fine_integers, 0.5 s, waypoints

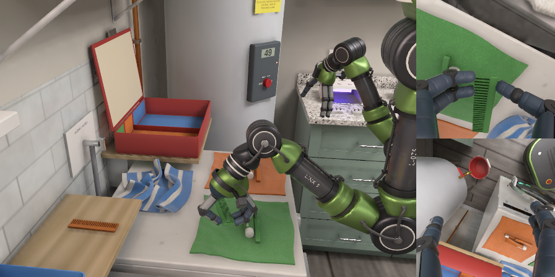R 483 -214 193, 21 1 -98, -87 47 -18, 126, tips 0 -75 146, 12 74 147, -12 74 147. L 361 410 73, 3 -2 -100, 57 82 0, 26, tips 0 22 129, 12 -21 130, -12 -21 130. Base. Camera -85 963 628, 62 -67 -42, -73 -68 1
48275,-21411,19290,-15255,25275,-1449,12610,0,-7488,14558,1152,7366,14673,-1152,7366,14673,36130,40965,7329,9215,29629,-216,2600,0,2182,12886,1152,-2127,13023,-1152,-2128,13042,0,0,0

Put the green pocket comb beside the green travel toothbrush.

48271,-21399,19295,-15257,25275,-1453,12610,0,-7483,14560,1151,7360,14675,-1152,7360,14675,33874,35646,5944,12762,28856,-955,1128,0,1724,12696,1152,-1777,12916,-1151,-1777,12926,6,11,1
